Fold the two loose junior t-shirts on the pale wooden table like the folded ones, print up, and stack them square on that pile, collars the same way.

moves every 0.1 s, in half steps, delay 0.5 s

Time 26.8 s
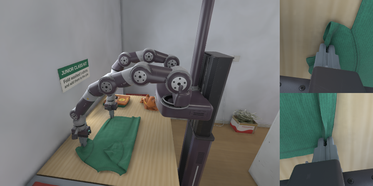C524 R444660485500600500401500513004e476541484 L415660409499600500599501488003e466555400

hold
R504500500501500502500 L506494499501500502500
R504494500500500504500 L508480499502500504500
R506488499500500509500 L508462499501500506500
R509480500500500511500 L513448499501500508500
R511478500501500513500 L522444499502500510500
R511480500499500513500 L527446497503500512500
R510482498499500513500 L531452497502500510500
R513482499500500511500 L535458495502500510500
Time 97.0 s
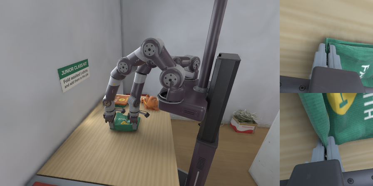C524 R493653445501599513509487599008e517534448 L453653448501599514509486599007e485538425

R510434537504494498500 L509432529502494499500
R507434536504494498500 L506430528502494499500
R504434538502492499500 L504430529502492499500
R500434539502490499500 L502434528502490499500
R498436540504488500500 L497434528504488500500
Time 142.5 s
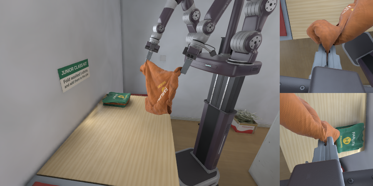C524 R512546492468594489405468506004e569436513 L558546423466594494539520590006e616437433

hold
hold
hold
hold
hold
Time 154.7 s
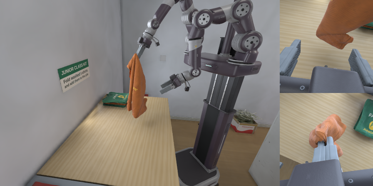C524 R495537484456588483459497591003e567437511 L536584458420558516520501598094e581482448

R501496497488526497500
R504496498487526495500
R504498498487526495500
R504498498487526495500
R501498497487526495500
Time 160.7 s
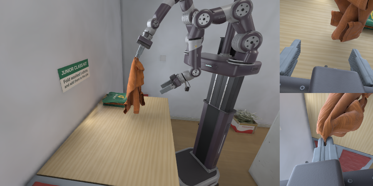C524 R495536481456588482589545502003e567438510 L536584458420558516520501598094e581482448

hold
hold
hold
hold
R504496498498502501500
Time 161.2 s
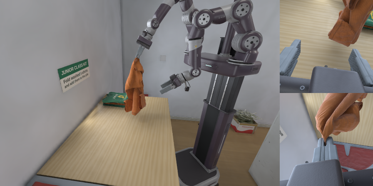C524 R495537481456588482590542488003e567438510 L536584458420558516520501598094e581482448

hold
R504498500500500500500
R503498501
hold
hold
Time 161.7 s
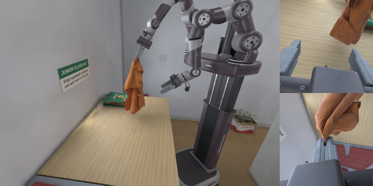C524 R495536481456588482590542488003e567438510 L536584458420558516520501598094e581482448

hold
hold
hold
hold
hold
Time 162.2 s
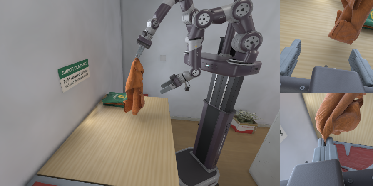C524 R495536481456588482590542487003e567438510 L536584458420558516520501598094e581482448

hold
hold
hold
hold
hold
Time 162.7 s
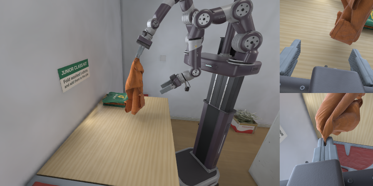C524 R495536481456588482590542487003e567438510 L536584458420558516520501598094e581482448

hold
hold
hold
hold
hold
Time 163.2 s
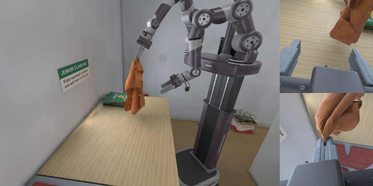C524 R495536481456588482590542487003e567438510 L536584458420558516520501598094e581482448

hold
hold
hold
hold
L501494508501498502500
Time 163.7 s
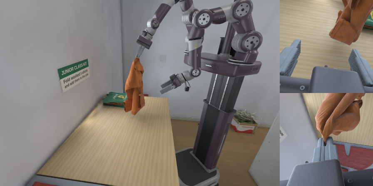C524 R495536481456588482590542487003e567438510 L536584458420558516520501598094e581482448

L500490520501496502493
L495484533500494504500
L489482540500490504487
L487482543500490504500
L486484542500490504493
L481486541500488504500
L476486539501488506493
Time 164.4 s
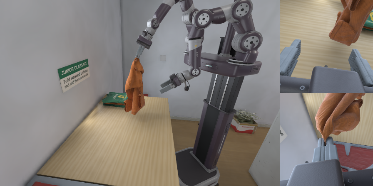C524 R495536480456588482590542487003e567438510 L536583459420558515519501598094e582482451

L474488536501486506500
L471490533501486506491
L465494529501484508500
L461498520501482508493
R504498498 L457502513500484509500
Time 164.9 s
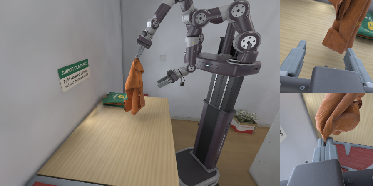C524 R495536481456588482590542487003e567438510 L531579471416554507509501600074e586480464

L457506506499486507494
L456510500499486507500
L456514496499486507500
L458516495
L457516493501498502500
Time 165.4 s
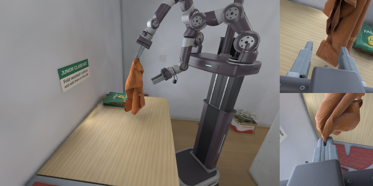C524 R495536481456588482590542487003e567438510 L522578479413549495494500600051e586483473

L458518490
L460520489500500500497
L469516490
L479512492
L493506494
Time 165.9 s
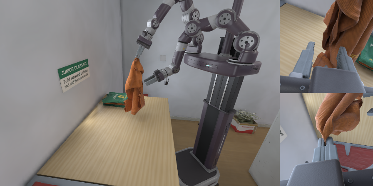C524 R495536481456588482590542487003e567438510 L509581480412544484483500598045e581492475

L501500497
hold
hold
hold
hold
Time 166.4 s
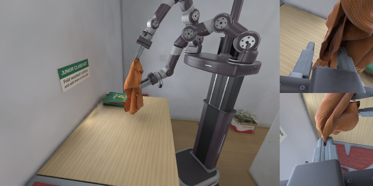C524 R495536481456588482590542487003e567438510 L499586478412544484482500598045e577499473

hold
hold
hold
hold
hold
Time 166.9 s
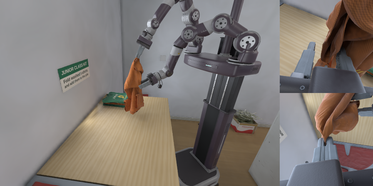C524 R495536481456588482590542487003e567438510 L499586478411544484482500598042e576500472

hold
hold
hold
hold
hold
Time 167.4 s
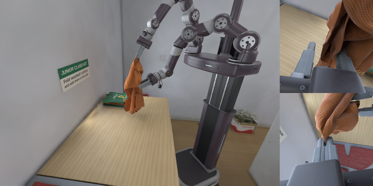C524 R495536481456588482590542487003e567438510 L498586478411544484482500598042e576500472

hold
hold
hold
hold
hold
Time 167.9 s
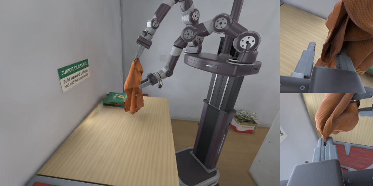C524 R495536481456588482590542487003e567438510 L498586478411544484482500598042e576500472

hold
L505498496
L506498493
L504498489501502502500
L504498485
L505498482
L502498486
L499496487
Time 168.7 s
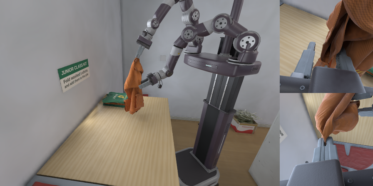C524 R495536481456588482590542487003e567438510 L499586478411544484482500598042e576499472

L496496486
L494498487
L492500488
L491500491
L490498493
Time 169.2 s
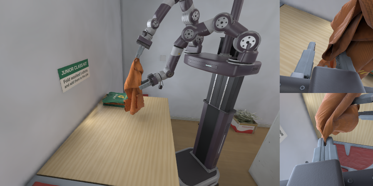C524 R495536481456588482590542487003e567438510 L499586474411543485483500599042e576499470

L492500497
L497500497
hold
hold
L502498499
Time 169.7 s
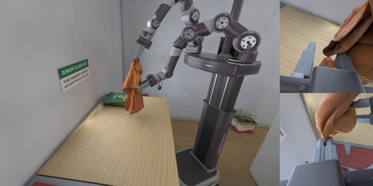C524 R495536481456588482590542487003e567438510 L496586472411543485483500599042e575500468

hold
hold
hold
hold
hold
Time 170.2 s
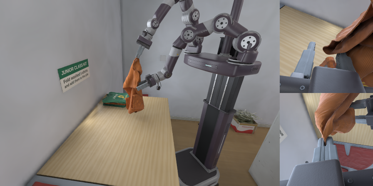C524 R495536481456588482590542487003e567438510 L495587471411543485483500599042e574500467

hold
hold
hold
hold
hold
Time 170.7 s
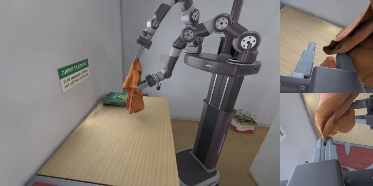C524 R495536481456588482590542487003e567438510 L495587471411543485483500599042e574500467

hold
hold
hold
hold
hold
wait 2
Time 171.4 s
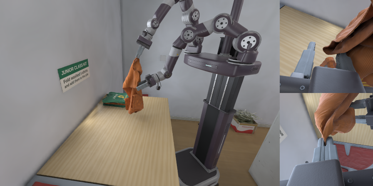C524 R495536481456588482590542487003e567438510 L495587471411543485483500599042e574500467

hold
hold
hold
hold
hold
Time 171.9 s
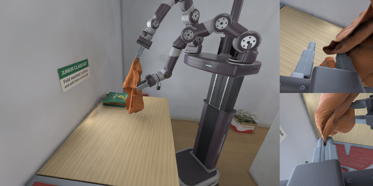C524 R495536481456588482590542487003e567438510 L495587471411543485483500599042e574500467

L501498497500506500500
L501496497500512500505
L500496496500518500500
L499498494502522499507
L498498496502524499500
L498496496500524500500
L498498496500526500500
L497498499500526500503
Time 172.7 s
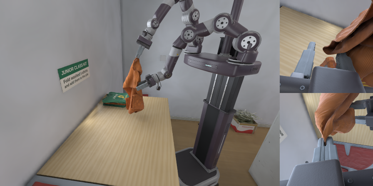C524 R495536481456588482590542487003e567438510 L494586471410543489488500599042e574500466

L497496499502526499500
L497496499502526499500
L498498501500524500500
L496498502500524500500
L496496502503526501500
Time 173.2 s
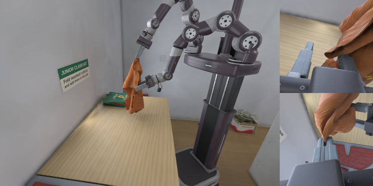C524 R495536481456588482590542487003e567438510 L493586470410544508509500600049e572499457

L498496501503526501500
L499496503500526500500
L499496503500524500500
L499496503500520500500
L501498502500516500500
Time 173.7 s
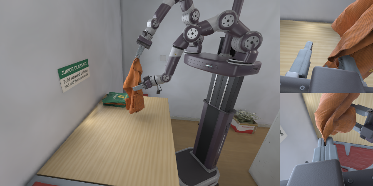C524 R495536480456588482590542487003e567438510 L492586470415544528531500595052e570499449

hold
hold
hold
hold
hold
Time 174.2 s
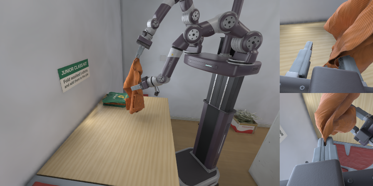C524 R495536480456588482590542487003e567438510 L490586471423544546552500586052e567500441

hold
hold
hold
hold
hold
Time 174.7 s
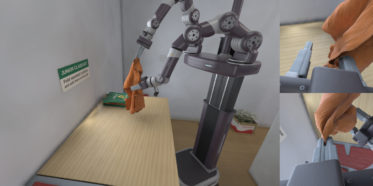C524 R495536481456588482590542487003e567438510 L490586471425544549554500584052e567500440

hold
hold
L507498506
L509498511500500500488
L510498513
L509498511500500500487
L510498508
L510498508500500500488
L511498510
L509498511
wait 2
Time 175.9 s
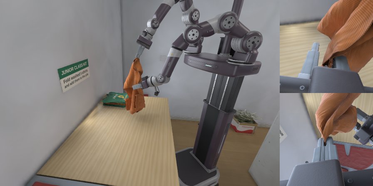C524 R495536481456588482590542487003e567438510 L492586473425544549554500584028e568500442

hold
L504496498501500502492
L504496498501500502492
L504498498500500500493
hold
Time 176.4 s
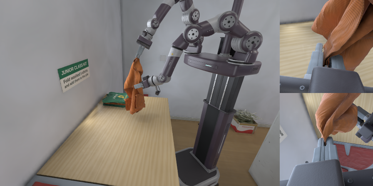C524 R495536481456588482590542487003e567438510 L493586476425544549554500584016e568499444

hold
hold
hold
hold
hold
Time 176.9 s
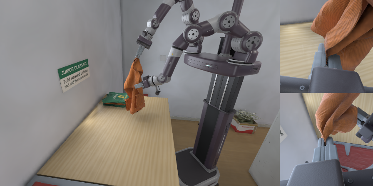C524 R495536480456588482590542487003e567438510 L493586476425544549555500584007e568499444

hold
hold
hold
hold
hold
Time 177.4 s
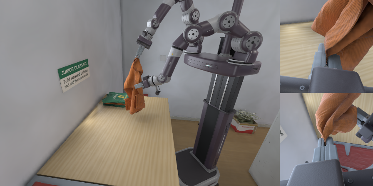C524 R495536481456588482590542487003e567438510 L493586476425544549555500584007e568499444

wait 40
R504498498503494501500 L506498493496498502500
R504498498508486503500 L509496487493496503500
R504498500511478506500 L514494478489494505500
R504496500514472507500 L518494472485490507500
R506496499516468506500 L519492469483490506500
R506498499516468506500 L519492469481490506500
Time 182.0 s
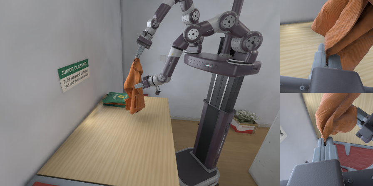C524 R495536480456588482590542488003e567438510 L494586476425544549554500584007e568499444

R506498499516468506500 L519490469483492506500
R506498499516468506500 L519490469483492506500
R508498499516468506500 L520486471485492505500
R508498499516468506500 L523486472485492505500
R508496499515468504500 L523486472485494505500
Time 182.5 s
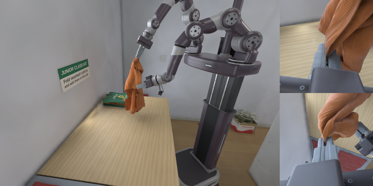C524 R495536480456588482587547515003e567438510 L497585469419546538548513587007e570496444

R508496499515468504500 L523486472486496502500
R510496498516468506500 L523484472486496502500
R513498499516466506500 L523482472486496502500
R513498499515466504500 L523480472487496499500
R514496496515468504500 L525478473487498499500
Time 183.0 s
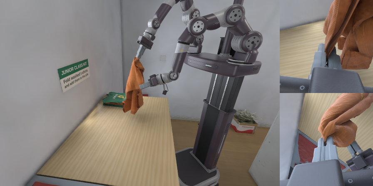C524 R497537480457588482576546546003e568438510 L502582461415546525541528587007e573491444

R515496495515468504500 L526476475484500498500
R519498494515468504500 L526474475483500497500
R521498493515466504500 L528472474483500497500
R521498493514466502500 L528470474483500497500
R521498493514466502500 L526468475484502494500
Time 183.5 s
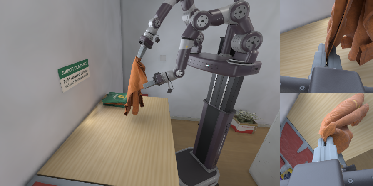C524 R499537480459589482555541573003e569437510 L508578454414548516538540583007e576485443

R521498493514468502500 L526470475484502494500
R520498491515468504500 L526470475484502494500
R518498492512466503500 L527468477485502491500
R519498494512466503500 L527468477485504491500
R521496493512466503500 L527466477485504491500
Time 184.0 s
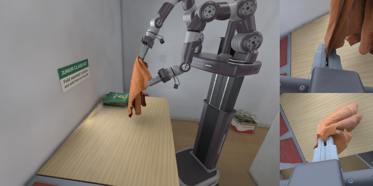C524 R503537478461590482529531591003e571436509 L515571447416553509540551576007e581475441

R521496493512466503500 L529466476486504489500
R521498493512466503500 L529464476486504489500
R521498493512466503500 L528462474486506489500
R520498491512466503500 L528462474487506486500
R522498490512466501500 L529462476486506484500
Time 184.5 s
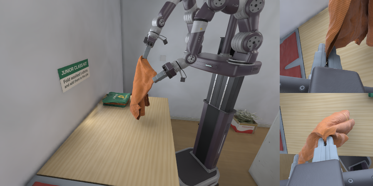C524 R508537476464591482498519598003e572436509 L522563441420560503546558567007e588464438

R522498490512466501500 L527462477486506484500
R519498494511466504500 L525466478488506483500
R517498494511466504500 L523468479491506484500
R516498493511466504500 L520472480491506484500
R516498493512466503500 L516476482491506484500
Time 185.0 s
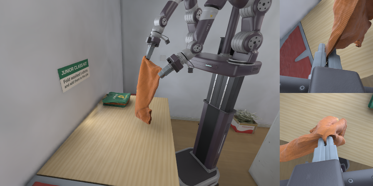C524 R513536474467593482467507594003e575435508 L529553434427568499556560557007e598452436

R515498493512466503500 L515480484493506484500
R513498494510466502500 L515482484493506485500
R513498494510466502500 L513480485495506485500e495474494
R513498494511466504500 L512482483495504485500e481464491
R510498493509466505500 L512484479495504485500e479466492
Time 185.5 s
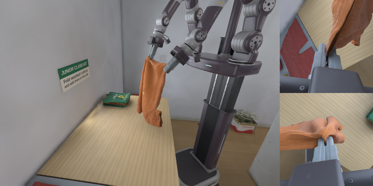C524 R517536471470594482439496579003e576434508 L535545428438578495567557547007e608443434

R510500493509466505500 L512488483495504485500e486478493
R511498495511464504500 L510488489498506486500e498490495
R511498495511464504500 L511488491501506487500e502494495
R511496495511466504500 L509490491501504487500
R509498496508468503500 L507492490498504486500
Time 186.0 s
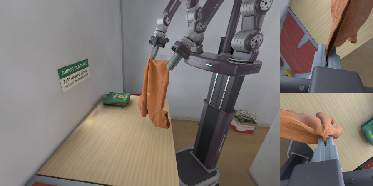C524 R520536469473595483418487555003e577433507 L539541423449586493577549541007e609437433

R505498496508472503500 L505494491499502487500
R502498499505480502500 L502496495500502491500
R502498499503490501500
R503498501
L504498500
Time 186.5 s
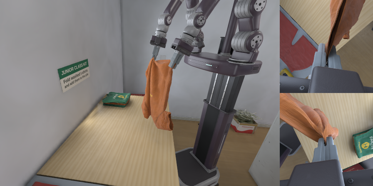C524 R522536468475595483405479525003e577433506 L541538420461592494585538536007e608433431

hold
hold
hold
R501500502 L501498502
hold
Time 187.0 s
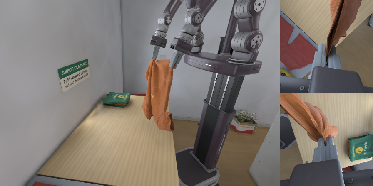C524 R522536467476596483403478512003e577434506 L541538419466594495588533535007e607434431

R502498504
hold
hold
hold
R503494501 L503494501
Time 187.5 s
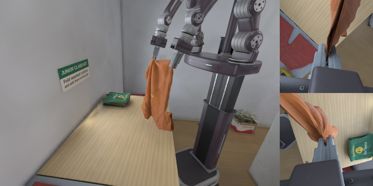C524 R522537467476596483403478512003e577434506 L541538419466594495587533535007e607434431

hold
hold
hold
hold
hold
R497500497499502503500 L488492503499500503500
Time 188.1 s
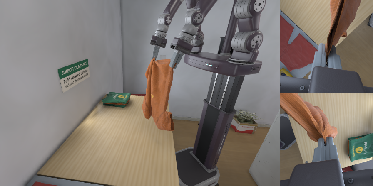C524 R522536467476596483403478512003e577434506 L541538419466594495587533535007e607433431

R491504495497504503500 L473484503498500505500
R483506492495506502500 L457474506500500509500
R478508490493508503500 L444468508499500513500
R476508487494510505500 L441464509498500516500
R478508486494510505500 L439460510499500518500
R478508486492510506500 L441458509499500518500
R477506484490510507500 L442458508499500518500
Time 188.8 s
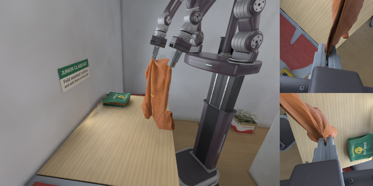C524 R521536467475595483404477514003e576434505 L538536419465593494587535535007e607434431

R477504482490510507500 L442458508500502520500
R478506481490510507500 L442456508501502522500
R478506479490510507500 L442454508499500522500
R477504478490510507500 L442452508499500522500
R477504478488510508500 L445452509500502524500
